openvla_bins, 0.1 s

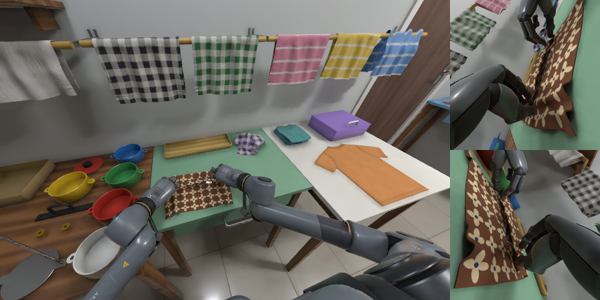R -24 117 649, -25 17 95, -84 -53 -13, 14, tips 17 31 124, 25 62 124, 6 62 125, -13 41 66. L -215 157 609, -15 15 98, -57 79 -21, 12, tips 17 -33 123, 25 -61 124, 6 -62 124, -13 -40 66. Base. Head -17 40. Camera 1319, 0 -77 -64

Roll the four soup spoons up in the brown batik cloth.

128 128 128 128 128 128 62 128 125 128 129 131 128 128 131 128 128 128 128 128 128 128 128 128 128 60 128 132 128 129 126 128 128 125 128 128 128 128 128 128 128 128 128
